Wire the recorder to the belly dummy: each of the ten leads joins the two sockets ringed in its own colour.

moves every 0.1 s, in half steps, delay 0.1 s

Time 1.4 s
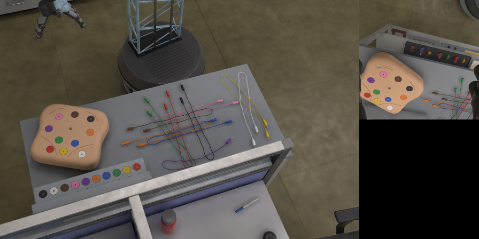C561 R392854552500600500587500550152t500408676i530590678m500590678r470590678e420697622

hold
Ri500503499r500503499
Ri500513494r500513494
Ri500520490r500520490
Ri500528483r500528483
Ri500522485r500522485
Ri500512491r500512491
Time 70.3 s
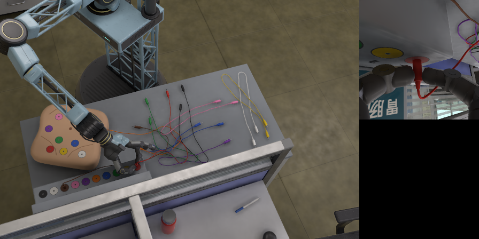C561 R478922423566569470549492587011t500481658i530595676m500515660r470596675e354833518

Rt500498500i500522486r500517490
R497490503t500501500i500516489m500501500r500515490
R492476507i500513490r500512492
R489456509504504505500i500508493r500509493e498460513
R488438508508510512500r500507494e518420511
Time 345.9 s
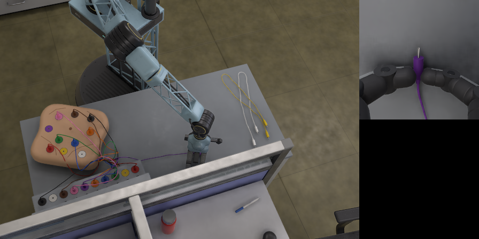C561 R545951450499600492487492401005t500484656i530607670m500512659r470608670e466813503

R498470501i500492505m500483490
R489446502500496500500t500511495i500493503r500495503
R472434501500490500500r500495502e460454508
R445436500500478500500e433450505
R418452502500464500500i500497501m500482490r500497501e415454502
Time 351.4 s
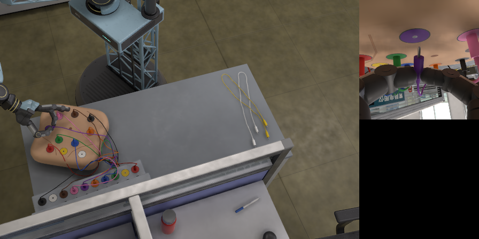C561 R384923466574565482536484592004t500485657i530595676m500512660r470595676e308848587

R489518499
R491514502
R494508502t500511493m500483490
hold
R498502501
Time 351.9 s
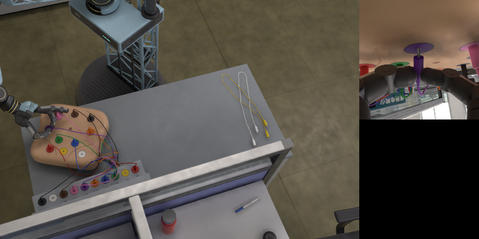C561 R382925466574565482536484592004t500485657i530595676m500512660r470595676e308850587

hold
Rt500510494m500484491
R495500504498500501500t500509495m500486493
R491498505t500508495m500487493
R487496509497500503500m500488494
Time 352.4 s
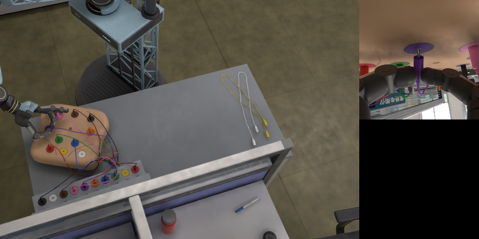C561 R382925466574565482536485592004t500485657i530595676m500512660r470595676e308850588

R485496510498500507500t500507495m500489494
R482496513499498511500
R482496513502498517500m500490495
R482498513503498519500t500508495
R486498512503498519500m500491495
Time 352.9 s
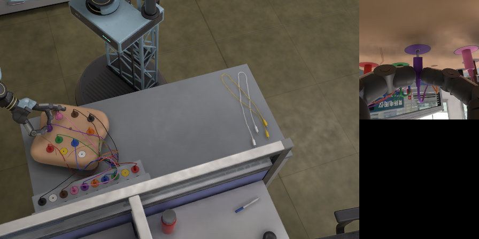C561 R378924468568571482536489593005t500484658i530595676m500512660r470595676e308844590

hold
R497500503502500506500
Rt500507496m500493496
Rm500491496
Rm500491495
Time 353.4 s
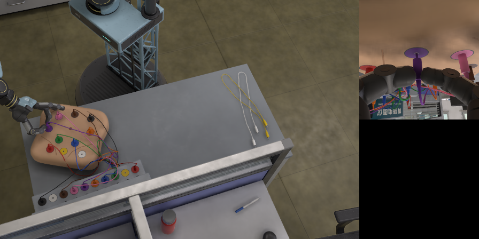C561 R377924469563576483536491593005t500484657i530595676m500512661r470595676e309837589

R498500501501500502500t500512493i500503499m500483490r500503498
R498502501502498506500t500518488m500474482
R498504501501498507500i500501500m500473481r500501499
R498508501t500519488i500499501m500473482
R498510501t500509495i500499500m500486493
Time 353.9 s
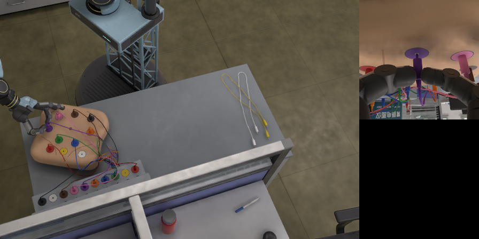C561 R376924469560578484536492593005t500484658i530597675m500512661r470597675e310834587

R498508501t500499500m500499500
Rm500500499
Rt500498500m500501500
Rm500502500
Rt500498500m500502500
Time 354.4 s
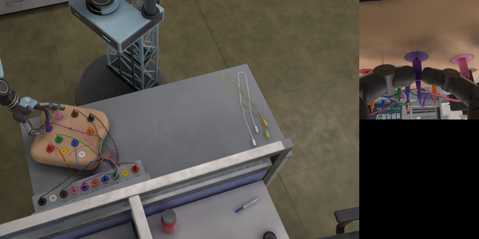C561 R376925470560578484536491593007t500483658i530597675m500513661r470596675e310835587

Rt500497500m500504500
Rt500498500i500501500m500503500
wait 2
R504502499
R510504496t500501500i500508496m500499499r500508496
R512506495t500505500i500527482m500495499r500528482
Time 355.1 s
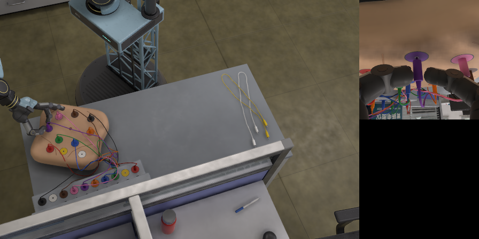C561 R376925469560578484536491593013t500481658i530598675m500516661r470597675e310835587

Rt500506500m500494499
hold
Rt500503498i500505496m500494496r500505496
Rt500509494i500495504m500483489r500495504
Rt500515489i500493506m500474481r500493506
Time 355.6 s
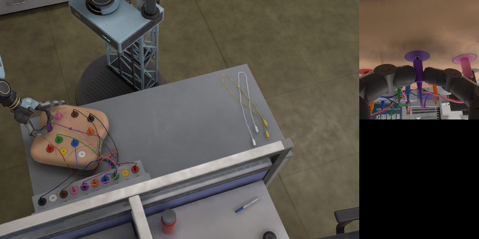C561 R378926469560578484536491593007t500483658i530624658m500514660r470624658e310835586

R500502503t500517488i500492506m500473481r500492506
R500506503t500519488i500492506m500473482r500492506
R498512504i500492506r500492506
R498518504i500492505r500492505
R500520503i500492505r500492505
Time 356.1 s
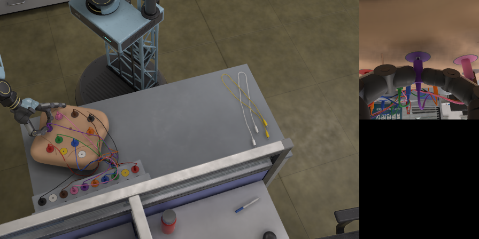C561 R377927469560578484536492593006t500484658i530612667m500512659r470611667e310835586

R501522502i500492505r500492505
R501522502i500492505r500492505
hold
hold
R503514503
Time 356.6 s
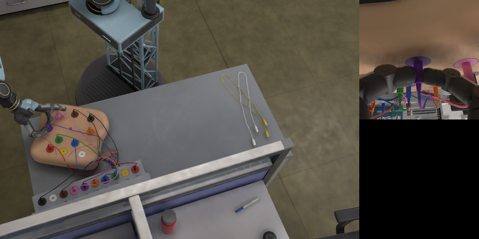C561 R377928469560578485536490593006t500484658i530611667m500513659r470600675e310836585

R503508503t500514492i500494504m500478487
R503504503t500505497i500498501m500492496
R503500503t500499500i500501500m500499500r500501500
Ri500501500m500501500
Rt500499500i500500499
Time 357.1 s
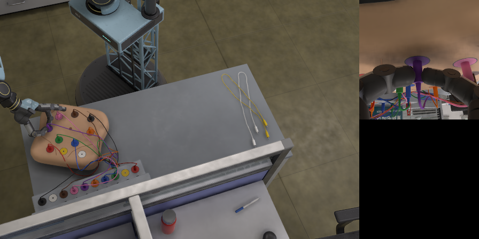C561 R377928469560578485536490593008t500482658i530612667m500513660r470601674e310835586

Rt500499500i500501499m500501500r500499500
Rt500497500m500503500
Rt500496500i500499501m500504500
Rt500496500i500498501
R498498501t500498500m500501500
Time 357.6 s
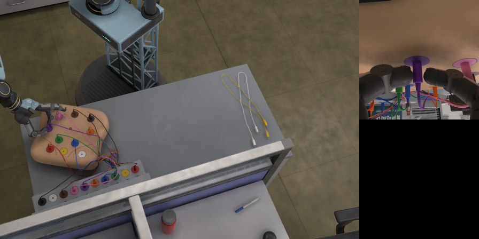C561 R377928469560578485536491593015t500479658i530613667m500517660r470600675e310836586

R493486504t500501500i500498501
R487468506500500503500t500501500
R484440506502500509500i500502498m500501500r500506497
R494418505506500516500i500508494r500515491e518420503
R535414510511498528500i500510493r500514491e528410484
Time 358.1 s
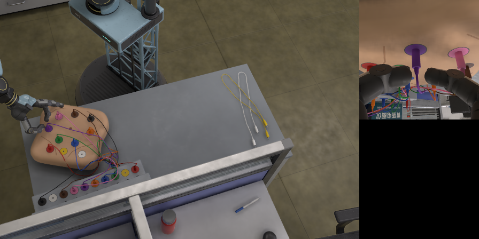C561 R375917470555582486537491593016t500479658i530613665m500518660r470606671e312825588

R581428512513498536500i500508494r500510493e534420457
R617458510514498541500i500506495r500505496e548418427
R631484508513498539500i500504497r500506495e570404403
R628500508510498536500e587398396
R618500509507500533500e595404399
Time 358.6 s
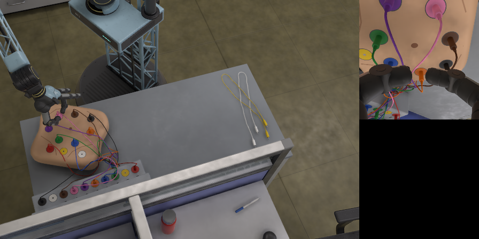C561 R401908473526596495538494592016t500479658i530624657m500518660r470614666e326802570

R610498508508502530500r500504497e596418404
R603498509507504526500r500505496
R602500507507504523500r500505496
R599502507505508522500i500500499r500505496
R600502509504514520500r500505496
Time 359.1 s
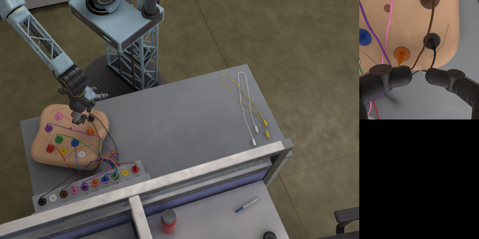C561 R424908476505600500541498591016t500479658i530624657m500518660r470617664e347787552

R603502509502518517500i500501499r500505496e600470429
R606504509500522516500r500505495e598480434
R611506510498528513500e601484437
R618508509497534508500r500504496
R623508510493540504500r500503497
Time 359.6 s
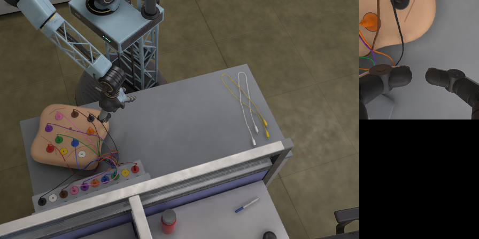C561 R455909478490599501561506579016t500479658i530625657m500518660r470620661e379779531

R623512510490544501500r500503497
R624514512489548499500e604492458
R623514510489552499500r500503497e604498461
R621516512487558498500r500503497e606500467
R621518512488560495500r500503497
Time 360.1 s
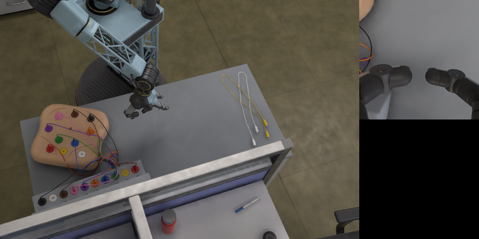C561 R486913481488599496589512544016t500479658i530625657m500518660r470618663e407777521

R622520513486562493500r500506494
R621520512486566493500
R621520512488568492500
R618520512487570490500e606512491
R617522513488572489500
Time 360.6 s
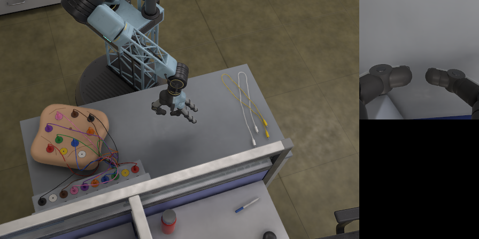C561 R517918484490599491598509485016t500479658i530625657m500518660r470619662e436779517

R617522513488574489500
R618520512490576488500
R618520512490576488500e604520508
R615520511490576488500e601526510
R613520511490576488500e600528514
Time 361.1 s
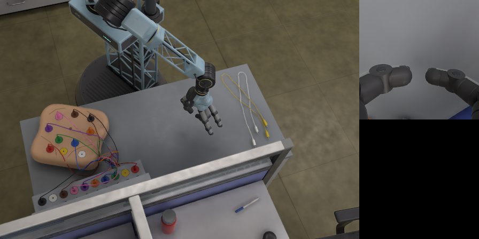C561 R547924488492599489568497426016t500479658i530625657m500518660r470619662e464784518

R613520511492578488500
R613518511492578488500
R614520513494576490500
R614520513495576488500
R614522513496578490500e591554522
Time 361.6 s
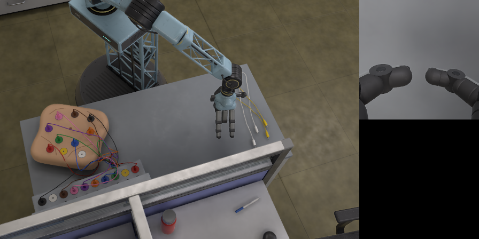C561 R576929491492599489505489401016t500479658i530625657m500518660r470619662e490794524

R614520513496578490500e590560525
R617522513498576491500e591568529
R618520514498574491500e594574535
R617522513498574494500e591582541
R608522512498568494500e586588539
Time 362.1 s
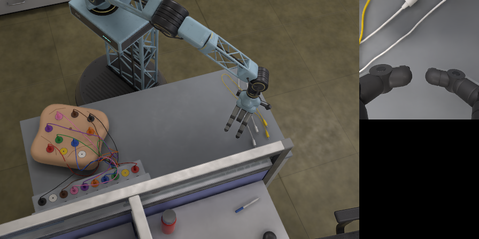C561 R603934494492599493446490417016t500479658i530625657m500518660r470619662e509809530

R600522512499560496500e576594540
R586524508499554496500e567600535
R576528508499550496500e560604533
R552534505499540498500e542588530
R524536503499530498500e525556520
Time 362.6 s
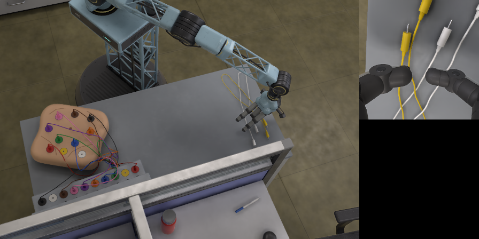C561 R627942498491600497410491457016t500479658i530625657m500518660r470619662e530839542

R506526500499516498500e507526505
R499512498499506498500e500506500
hold
hold
R505502496500502500500
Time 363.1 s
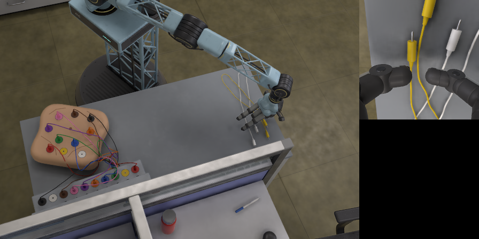C561 R628945498492600497407491464016t500479658i530625657m500518660r470619662e531842543

R511506491500504500500
R515516490500504500500
R513520491499504498500
R506520495
R503514497
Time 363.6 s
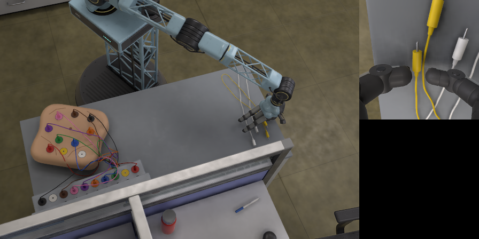C561 R630949495492600497406492467016t500479658i530625657m500518660r470619662e534853546

R500510500
hold
hold
Rt500502500m500499500
Rt500505500m500495500
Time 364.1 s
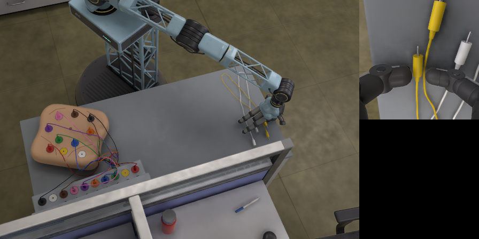C561 R631950495492600497406492467016t500479658i530625657m500518660r470619662e535854546

hold
Rt500504500m500495500
Rt500504500m500495500
Rm500495500
Rt500499500m500499500
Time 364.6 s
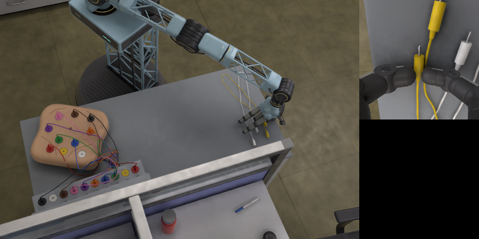C561 R631950495492600497406492467005t500484658i530625657m500512661r470619662e534854546

Rt500501499i500497503m500497498r500504496
Rt500501498i500493506m500496497r500501499
Rt500503499i500493506m500496498r500498501
Ri500493506r500498502e496512495
Ri500493505r500499501e495514491
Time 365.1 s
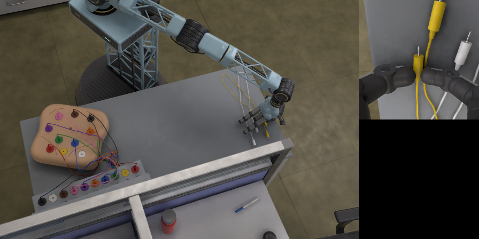C561 R631950495492600497406492467005t500484658i530618663m500512660r470614666e534854546

Rt500503498r500501499e492516488
Ri500497502e490520485
Ri500495503e490520485
Ri500495503r500497502e490520485
Re490520485
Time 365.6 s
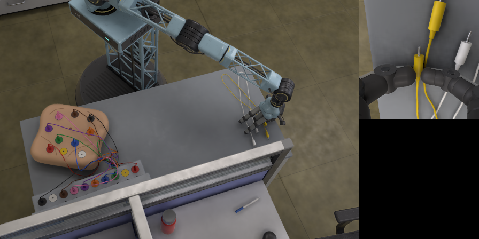C561 R631950495492600497406492467005t500484658i530610668m500512660r470614666e534854546

R501500502i500496503r500496503
R511500504
R517502507
R515510508i500499500m500495498e513574521
R505514503i500501499e507560515
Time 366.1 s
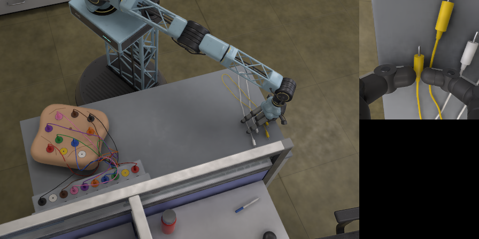C561 R633950497492600497406492467005t500484658i530606671m500512660r470610669e537861550

Re502548509
Ri500499500r500501499e502532506
Re501522502
Re501514502
R499510498r500498501e503508500
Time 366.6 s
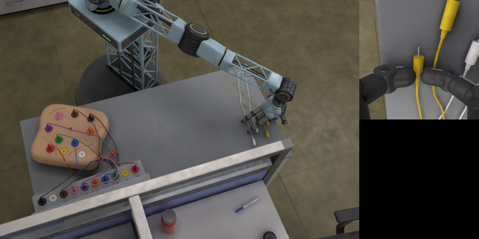C561 R633951497492600497406492467005t500484657i530605671m500512659r470610668e537866551

Re502504499
Rr500497502e502504499
Rr500497502e500502497
Re500504497
hold
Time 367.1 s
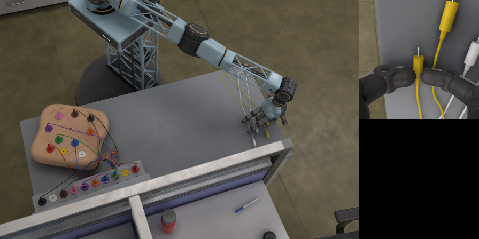C561 R633951496492600497406492467005t500484657i530605671m500512659r470607670e537866551

hold
hold
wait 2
R498494501t500504499i500501499m500494498r500500499
R497478500t500507497m500489494
R492466499500498500500t500509496i500499501m500485492r500498501
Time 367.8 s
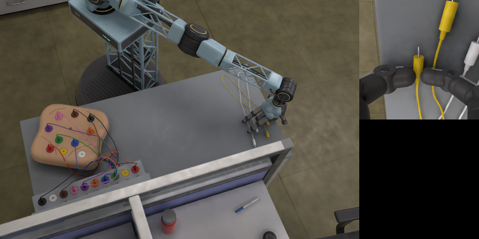C561 R633950496492600497406491467005t500484657i530605671m500512660r470606671e535863548

R483458499500494500500t500510495i500497502r500497502
R479458500500492500500i500496503m500484491r500495503
R473462499500490500500t500510494i500496503m500483490r500495503
R462472501503484500500t500511494i500496502m500482489r500496502
R448480498503476500500i500496502r500496502
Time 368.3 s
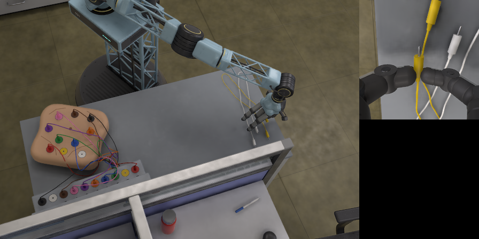C561 R629942496492600496408491462004t500484658i530602673m500512660r470602673e528850537

R438484495502472499500t500511493i500496501m500481488r500496502e427442431
R428482499500468500500i500497502r500496502e417442432
R415480499501464502500
R405480497501460502500i500498501r500498501
R392478498503454500500
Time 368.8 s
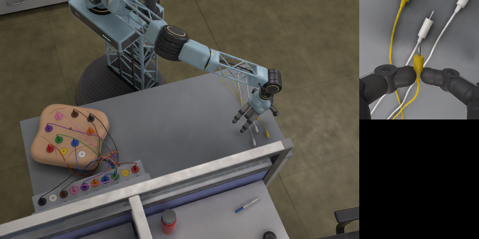C561 R611937495493600494423491437004t500484658i530597676m500512660r470596676e504831517

R381478497501448502500e379436443
R409482499501462502500
R459492498
R497500503
R503500500501500502500
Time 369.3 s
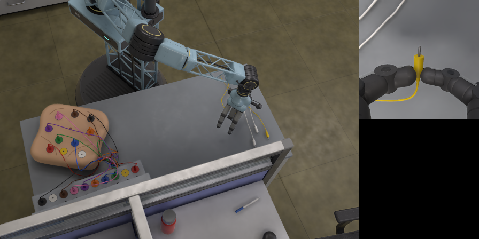C561 R591933495496600492444491418004t500484658i530595676m500512660r470596676e487822509

hold
hold
hold
hold
hold
